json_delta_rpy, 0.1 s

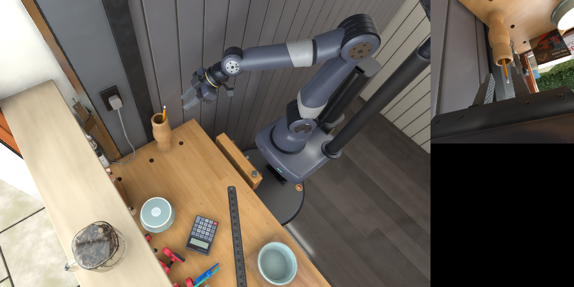R 425 -253 286, 61 -28 -74, 39 92 -3, 33. Camera 721 238 1020, -33 -35 -87, -80 59 7

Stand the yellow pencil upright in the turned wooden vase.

{"done": true}
